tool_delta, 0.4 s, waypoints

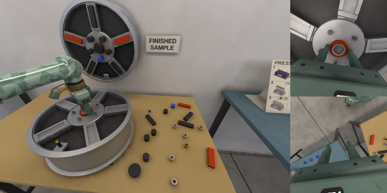R 494 245 18, 0 100 1, -93 0 36, 50. L -286 353 403, 0 100 0, -75 0 66, 58. Base. Head 21 34. Camera 527, 0 56 83, 100 0 0

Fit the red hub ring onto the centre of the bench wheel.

R500500500500501500500 L500500500500501499515 B500500500 E500500
